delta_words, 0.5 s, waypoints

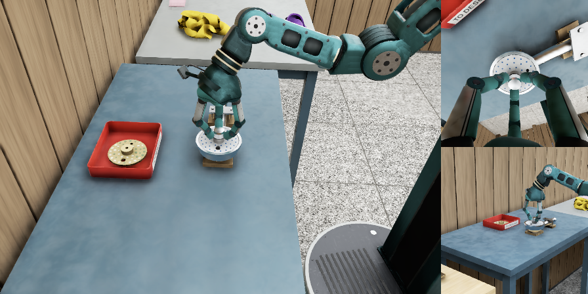R 7 521 667, 0 100 0, 87 0 49, 25, tips 0 -20 153, 18 10 152, -19 11 153. Base. Camera 606, 1 65 76, 100 -2 0

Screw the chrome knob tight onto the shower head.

R right 0 ccw 56 open 22t500488500i509505500m491505500 B500500500
